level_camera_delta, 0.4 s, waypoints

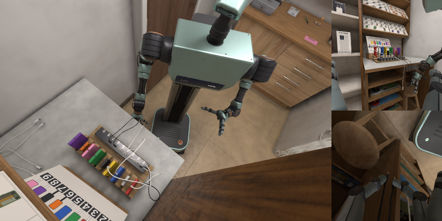R -99 1194 418, -14 91 -40, 96 22 15, 54, tips 0 -10 146, 12 104 128, -12 20 147. L 395 900 374, -88 -20 -43, -45 5 89, 126, tips 0 96 132, 12 -103 128, -12 -103 128. Base. Camera 1848, 11 90 43, 99 -12 0

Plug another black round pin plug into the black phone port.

R496517492500502501500t500499500i500500500m500501500 L500500500t500500500i500500500m500500500 B500500500
